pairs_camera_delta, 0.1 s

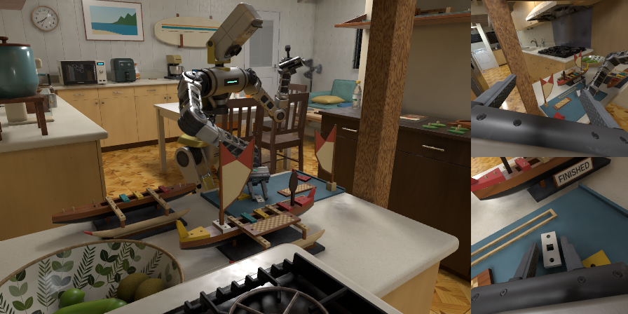R 88 148 1250, 16 78 -60, -98 6 -19, 38. L 282 -435 1645, 0 36 -93, -92 36 14, 110. Base. Camera 1276, 0 -96 -29

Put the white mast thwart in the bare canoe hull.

R: position x=+0 y=+0 z=+0 rotation rx=+0.1 ry=+0.4 rz=-0.2 grip=-38 | L: position x=+0 y=+0 z=+0 | base forward=+0 left=+0 turn_left=+0.0
